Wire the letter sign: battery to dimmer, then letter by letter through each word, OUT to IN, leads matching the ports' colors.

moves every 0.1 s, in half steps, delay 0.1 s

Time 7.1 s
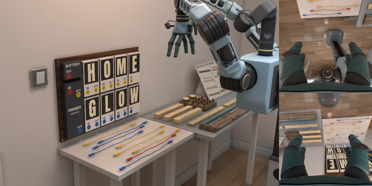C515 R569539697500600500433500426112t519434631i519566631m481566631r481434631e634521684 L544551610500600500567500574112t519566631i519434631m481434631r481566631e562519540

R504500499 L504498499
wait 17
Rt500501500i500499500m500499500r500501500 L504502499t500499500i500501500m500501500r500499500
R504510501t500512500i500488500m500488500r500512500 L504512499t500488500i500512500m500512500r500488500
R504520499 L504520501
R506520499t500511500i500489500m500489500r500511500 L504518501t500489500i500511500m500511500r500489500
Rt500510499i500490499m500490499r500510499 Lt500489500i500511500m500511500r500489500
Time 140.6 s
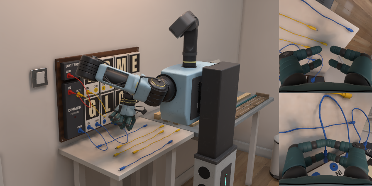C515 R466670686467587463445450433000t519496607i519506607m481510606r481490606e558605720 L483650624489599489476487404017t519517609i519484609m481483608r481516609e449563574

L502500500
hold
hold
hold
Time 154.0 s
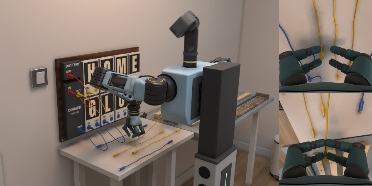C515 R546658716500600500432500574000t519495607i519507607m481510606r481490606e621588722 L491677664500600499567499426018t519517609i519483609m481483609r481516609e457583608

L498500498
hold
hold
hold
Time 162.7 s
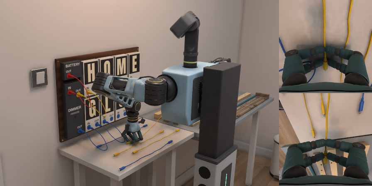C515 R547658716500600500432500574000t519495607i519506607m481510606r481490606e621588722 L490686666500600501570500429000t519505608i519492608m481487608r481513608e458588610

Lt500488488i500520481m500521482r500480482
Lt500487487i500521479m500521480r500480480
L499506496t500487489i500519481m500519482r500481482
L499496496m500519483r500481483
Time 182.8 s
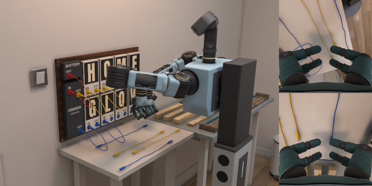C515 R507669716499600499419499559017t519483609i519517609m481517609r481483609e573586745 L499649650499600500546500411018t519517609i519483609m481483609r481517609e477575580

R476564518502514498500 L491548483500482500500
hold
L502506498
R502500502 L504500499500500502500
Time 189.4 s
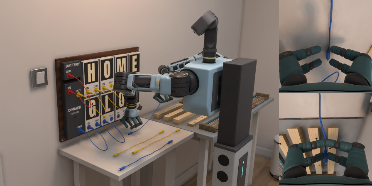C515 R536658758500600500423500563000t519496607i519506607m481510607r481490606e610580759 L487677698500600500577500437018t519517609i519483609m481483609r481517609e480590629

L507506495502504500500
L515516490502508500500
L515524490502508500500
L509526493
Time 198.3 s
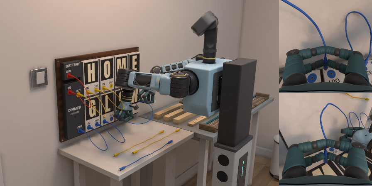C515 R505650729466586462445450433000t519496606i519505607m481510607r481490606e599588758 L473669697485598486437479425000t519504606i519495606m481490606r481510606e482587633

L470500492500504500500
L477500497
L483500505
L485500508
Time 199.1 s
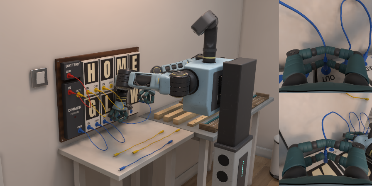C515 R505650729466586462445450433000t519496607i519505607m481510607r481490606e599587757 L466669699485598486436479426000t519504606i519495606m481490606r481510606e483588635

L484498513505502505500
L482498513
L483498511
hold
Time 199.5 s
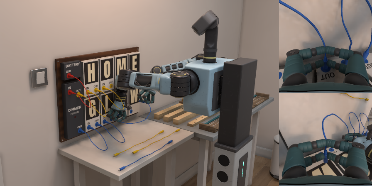C515 R506649728466586462445450433000t519496607i519505607m481510607r481490606e599588757 L465669700482598488436479426000t519504606i519495606m481490606r481510606e484589635

hold
hold
L496498501
L503498495t500488489m500519482
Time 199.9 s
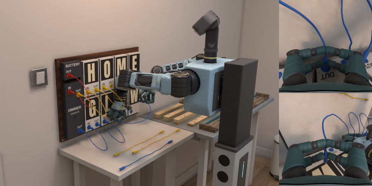C515 R506649728466586462445450433000t519496607i519505607m481510607r481490606e598588757 L465669700482598488436479426000t519504606i519495606m481490606r481510606e484589635

L505498495t500493493i500513488m500514488r500486488
L503498495t500504500i500499498m500502498r500498498
Lt500512502i500488502m500493502r500507502
Lt500514503i500486503m500491503r500508503
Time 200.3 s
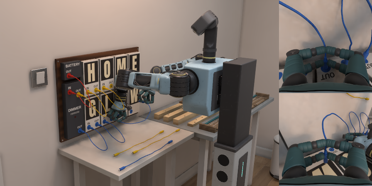C515 R505650729467586462445450433000t519496607i519505607m481510607r481490606e599588758 L465669700482598488436479426000t519509607i519493606m481489607r481512607e483588634

R502498498 Lt500513503i500486503m500491503r500508503
Lt500505502i500493502m500495502r500505502
Lt500501500i500498500m500499500r500502500
Lt500504500i500495500m500495500r500506500
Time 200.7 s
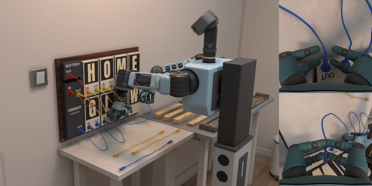C515 R505650729467586462445450433000t519496607i519505607m481510607r481490606e599587757 L465669699482598488436479426023t519519610i519481609m481481609r481519610e483588634

L504492497
L506482499m500495500
L512464498
L523450492
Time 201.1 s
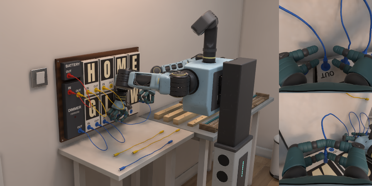C515 R505650729467586462445450433000t519496607i519505607m481510607r481490606e599587757 L466666700482598488436479426031t519524609i519476609m481476609r481524610e483587634

L548444468502494500500e483458466
L574444442502486500500e476452447
L589448419502482500500e474452435
R499500494 L598450412502480498500t500495500i500505500m500505500r500496500e477458433
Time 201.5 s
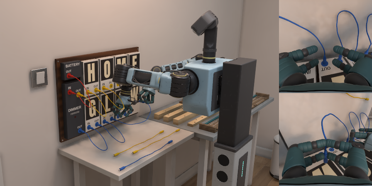C515 R505650729467586462445450433000t519496607i519505607m481510607r481490606e599588757 L476657692482598489441480422032t519524609i519476609m481476609r481524610e479579626

R487514484 L599458406502476498500e482462434
R471528472 L598468404502472498500t500495500i500505500m500505500r500495500e487470441
R453546457502500500500 L592482399502468498500t500499499i500501499m500501499r500499499e486480437
R440558442 L582492392503466495500t500496498i500506497m500506497r500494497e487490431
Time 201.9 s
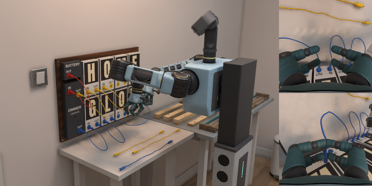C515 R501654725467586462445450433000t519496607i519505607m481510607r481490606e594590756 L493651676484598489453482413022t519519609i519481609m481481609r481520609e476573614

R431566436 L563496385503466495500t500498500i500502500m500502500r500497500e487496419
R431568432 L542498380503468495500t500496498i500505497m500506497r500494497e491500404
R434564437 L520500383502470498500t500494497i500509495m500509495r500490495
R443556444 L506502394502474498500t500501501i500499501m500499501r500500501
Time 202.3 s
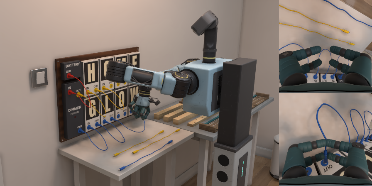C515 R489666714467587463445450433000t519496607i519505607m481510607r481490606e580596748 L501650657488599489470486406013t519515607i519486606m481486607r481514607e474573598

R464536463 L501502429500482498500
L500500464i500495504
R497504494 Lm500497502
hold
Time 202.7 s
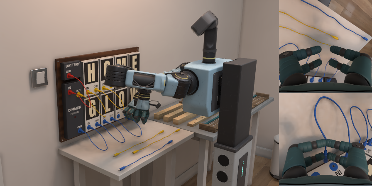C515 R484670709467587463445450433000t519496607i519505607m481510607r481490606e574599744 L501651648489599489477487404017t519517609i519483609m481483609r481516609e475574588

hold
hold
R502498500
R500498498
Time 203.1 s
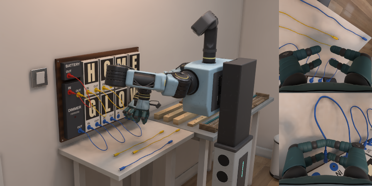C515 R484670709467587463445450433000t519496607i519505607m481510607r481490606e574599744 L501651648489599488477486404018t519517609i519483609m481483609r481517609e475574588

R495494493
R485492484
R477488481e475494480
R471488484
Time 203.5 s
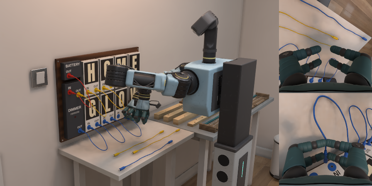C515 R482669707467587463445450433000t519496607i519505607m481510607r481490606e572599742 L501651648489599488477486404018t519517609i519483609m481483609r481517609e475574589

R472490492
R478494501
R485498506
R487498510
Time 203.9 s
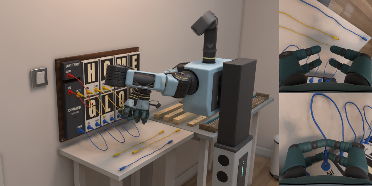C515 R477668707467587463445450433000t519496607i519505607m481510607r481490606e568599739 L501651648489599488477486404018t519517609i519483609m481483609r481517609e475574589

R490498512500500502500
R488498512
R488498512503502504500
R488498514
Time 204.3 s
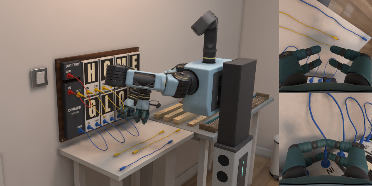C515 R475668709466587463446450433000t519496607i519505607m481510607r481490606e567600737 L501651648489599488477486404018t519517609i519483609m481483609r481517609e475574589

R484498517505504503500
R483498519503504504500
R485498519
R490500512500500502500
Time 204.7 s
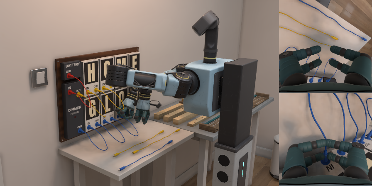C515 R473668710464587465445450433000t519496607i519505607m481510607r481490606e566600736 L501651647489599488477486404018t519517609i519483609m481483609r481517609e475574589

hold
R492498511
hold
Rt500512489i500481481m500482483r500518484
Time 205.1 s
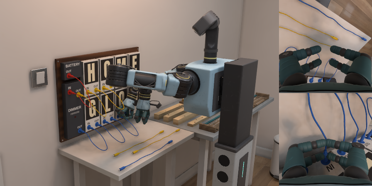C515 R473668710464586465446450432000t519496607i519506607m481510607r481491606e566600736 L501650647489599488477486404018t519517609i519483609m481483609r481517609e475574589

Rt500511491i500483484m500484486r500516487 L498502500
R499498504t500509493i500485487m500486489r500514490 L491508491502492500500
R504500497t500508493i500486488m500488490r500512491 L481516479502482500500
R506500497t500504495i500491491m500491493r500509494 L466524465504472499500
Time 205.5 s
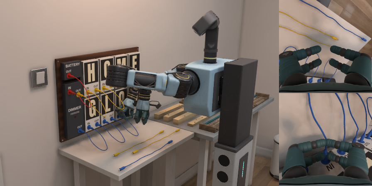C515 R473668710463586466446450433000t519495608i519506608m481509607r481491606e567600737 L500652646490599488481487403018t519517609i519483609m481483609r481517609e475575586

R506500497t500499499i500498497m500497499r500503499 L458530454506464499500
R506494499t500486501i500516501m500513502r500487503 L455534444506458499500
R510486502t500481501i500519501m500515502r500485503 L452536441506454499500
R519470505t500482501m500516501r500483502 L454536436506454499500
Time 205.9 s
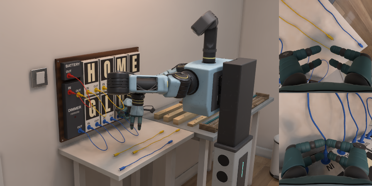C515 R474668710463586466446450433015t519484609i519515609m481517608r481483608e568599738 L492658638494599490505490401018t519517609i519483609m481483609r481517609e479580572

R531458505500502498500t500498500i500502500m500501500r500498501e523468529 L459534431506454501500
R545458491499512494500t500505500i500496500m500495500r500504500e530454534 L468530426506454501500
R556466469500526490500r500507500 L476526421506452501500
R561476452500538486500 L483522414506452501500
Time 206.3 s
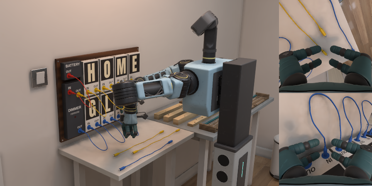C515 R480661709463587468440452436020t519482609i519518609m481519609r481481609e572592744 L485663625497600493532494405018t519517609i519483609m481483609r481517609e489586556

R562480444500542484500 L486522409506452499500
R562482442497544482500 L490520407506454499500e593518421
R562484444497544482500 L490522408504454499500e593512433
R562490446499544482500 L492528412504456501500
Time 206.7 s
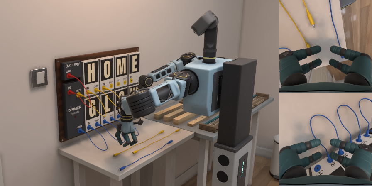C515 R490658700465591477421458455018t519483609i519517609m481517609r481483609e574583745 L483667609500600497557498418018t519517609i519483609m481483609r481517609e505590541

R562496446499544482500 L498536419504456501500
R562502446499544482500e485466484 L508546432504462499500
R562508444499544482500e478472477 L514552445504468499500
R562512444499544482500e476478475 L513540466502480500500e521494491
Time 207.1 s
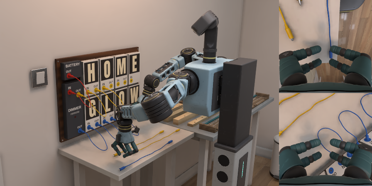C515 R501658690470594486408467477018t519483609i519517609m481517609r481483609e572576743 L483675597500600500575500434018t519517609i519483609m481483609r481517609e517591535

R562514446499544482500e476484475 L509522482
R562514446499544482500
R561516448499544482500
R561516448499544482500
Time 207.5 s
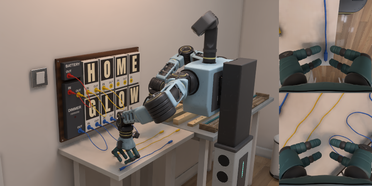C515 R512661681477597493403477503018t519483609i519517609m481517609r481483609e568574739 L484678595500600500578500437018t519517609i519483609m481483609r481517609e519590535

R563516448500544484500
R562516446500544484500
R562516446500546484500e471508468
R563516448499546482500e470512466
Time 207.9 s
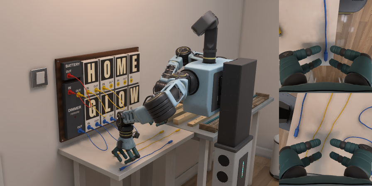C515 R522664672485599498405486529018t519483609i519517609m481517609r481483609e563576734 L484678595500600500578500437018t519517609i519483609m481483609r481517609e518590535

R563518450499544482500e472510466 L502498500
R559528452500542484500
R556540457500540484500
R547554464498534486500
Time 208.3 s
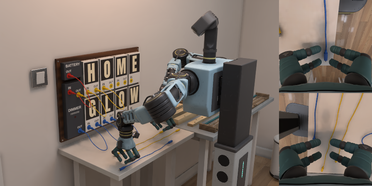C515 R532669663495600500415496552018t519483609i519517609m481517609r481483609e558579728 L484678595500600500578500437018t519517609i519483609m481483609r481517609e519590535

R538562472498528490500
R526548482499518494500
hold
R506508497
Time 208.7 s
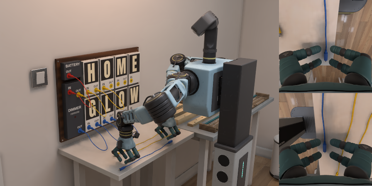C515 R537677660500600500422500563018t519483609i519517609m481517609r481483609e556585724 L484678595500600500578500437018t519517609i519483609m481483609r481517609e519590535

hold
hold
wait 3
R504500501 L503498504
hold
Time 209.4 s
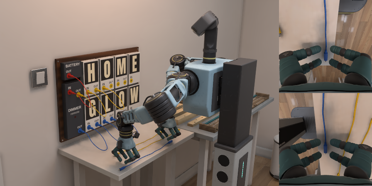C515 R537677660500600500422500563018t519483609i519517609m481517609r481483609e556585724 L484678595500600500578500437018t519517609i519483609m481483609r481517609e518590535

hold
hold
R502508500 L504506497
R502518500 L505514495500502502500e490488504
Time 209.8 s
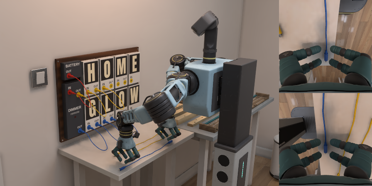C515 R537678660500600500422500563018t519483609i519517609m481517609r481483609e556586724 L484678595500600500578500437018t519517609i519483609m481483609r481517609e518590535

R502526500 L505522495
R502528500 L504526497
R502528500 L502528500
R502528500 L502528500e472492513
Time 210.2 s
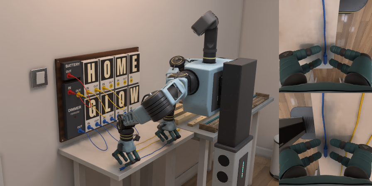C515 R537683660500600500422500563018t519483609i519517609m481517609r481483609e555588723 L484682594500600500577500436018t519517609i519483609m481483609r481517609e515589536

R502526500 L504526499e470490515
R504524499 L504524499
R502516502 L502514502
Rt500504501i500496501m500496501r500504501 Lt500495500i500505500m500505500r500495500
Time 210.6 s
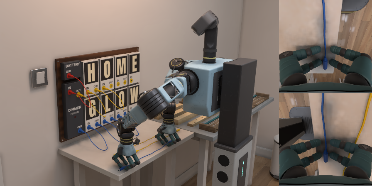C515 R538686659500600500422500563017t519483608i519517608m481517608r481483608e555590722 L484686594499600500577501436017t519517608i519483609m481483609r481516608e511587537

Lt500496501
Rt500504501i500496501r500504501 Lt500496501
Rt500504501i500496501m500496501r500504501 L500508500t500496501i500504501m500504501r500496501
Rt500504501i500496501m500496501r500504501 Lt500496501i500504501m500499501r500501501
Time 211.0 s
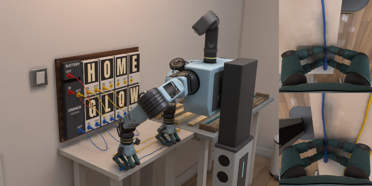C515 R538686659500600500422500563008t519488608i519512608m481513608r481487608e555591722 L485686594499600500577501436007t519511608i519488608m481487608r481512608e511587538

Rt500504501i500496501m500501501r500499501 Lt500496501i500504501
Rt500504501i500496501 Lt500496501i500504501
Rt500504501i500496501 Lt500496501i500504501
Rt500504502 Li500504501
